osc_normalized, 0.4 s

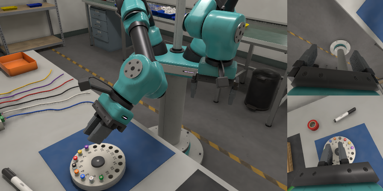R 890 3 126, 58 -44 -68, -60 -80 1, 19. L 654 257 162, 0 0 -100, 0 -100 0, 94. Camera 1232 265 500, -79 -30 -53, -36 93 0

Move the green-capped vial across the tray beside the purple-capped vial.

[0.237, 0.180, -0.115, -0.070, -0.096, 0.357, 0.59, 0.000, 0.000, 0.000, 0.000, 0.000, 0.000, -1.00]
